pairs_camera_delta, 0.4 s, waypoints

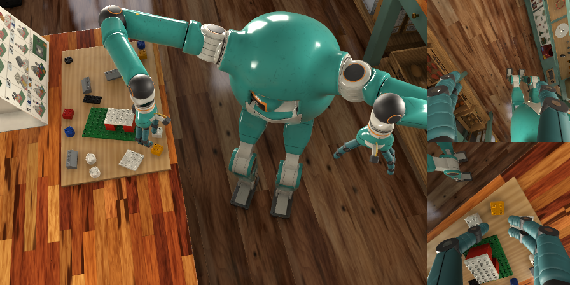R -206 -22 1544, 0 59 81, -39 75 -54, 32, tips 0 -25 144, 12 24 145, -12 24 145. L 418 51 1317, 1 57 82, -96 -23 17, 126, tips 0 75 145, 12 -74 147, -12 -74 147. Base. Camera 2158, -1 -56 -83

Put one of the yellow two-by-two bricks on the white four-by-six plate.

R: position x=+7 y=+11 z=+3 rotation rx=-0.2 ry=+0.6 rz=+1.0 grip=+11 thumb thumb_x=+0 thumb_y=-6 thumb_z=+1 index index_x=+0 index_y=+6 index_z=+1 middle middle_x=+0 middle_y=+6 middle_z=+1 | L: position x=+0 y=+0 z=+0 | base forward=+0 left=+0 turn_left=+0.0
